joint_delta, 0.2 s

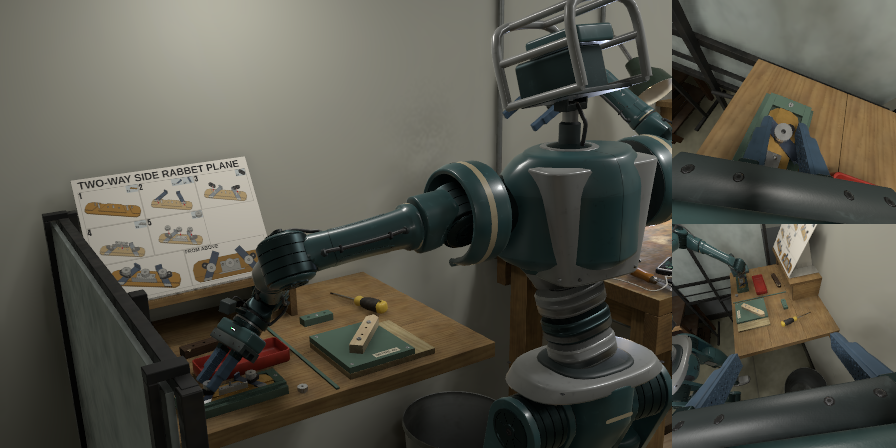R joints 88 60 -48 86 -52 91 -50, 466 -248 456, 14 80 -58, 99 -7 14, 110. L joints 30 85 -61 99 -141 90 132, 295 635 53, -19 73 -66, 97 25 0, 30. Torso joints 483. Base. Camera -957 913 714, 88 -40 -27, -42 -90 -5

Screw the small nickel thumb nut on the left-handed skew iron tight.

L505528513516537484530500 B500500500
